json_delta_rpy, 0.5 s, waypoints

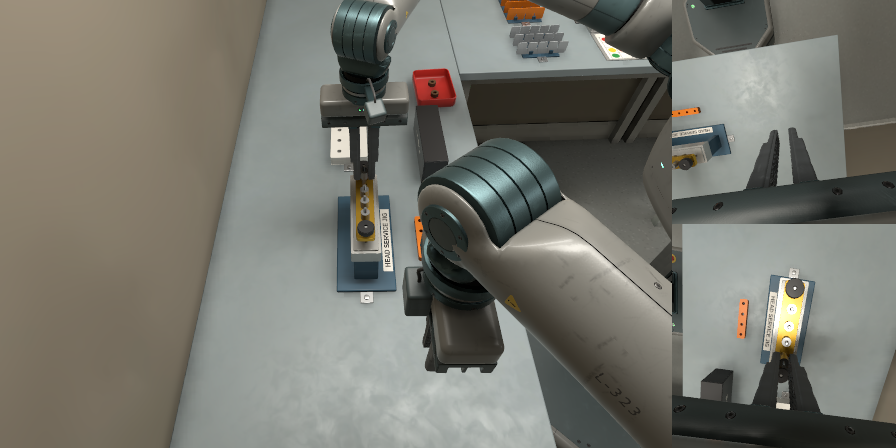R 635 -73 162, 0 0 -100, 100 0 0, 13. L 563 286 240, 0 -1 -100, 0 100 -1, 16. Base. Camera 647 477 729, 5 -61 -79, -100 -1 -5

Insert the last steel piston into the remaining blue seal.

{"right": {"position": {"x": -0.6, "y": -0.1, "z": -22.2}, "rotation": {"roll": 0.5, "pitch": 0.1, "yaw": -0.4}, "grip": 0.00}, "left": {"position": {"x": 0.8, "y": -0.4, "z": -0.6}, "rotation": {"roll": -0.1, "pitch": -0.4, "yaw": 0.0}}, "base": {"forward": -0.1, "left": 0.0, "turn_left": 0.0}}
